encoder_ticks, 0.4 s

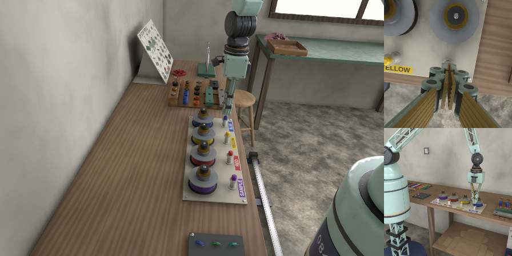R joints 68 47 115 0 17 -68, 292 -644 90, 0 0 -100, 0 -100 0, 0. Torso joints 227. Base. Camera 435 312 610, 0 -84 -55, -100 -4 6
2821,2586,3358,2052,2244,1272,0,227,0,0,2048

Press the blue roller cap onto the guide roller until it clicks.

2830,2507,3356,2049,2329,1266,66,228,0,0,2048
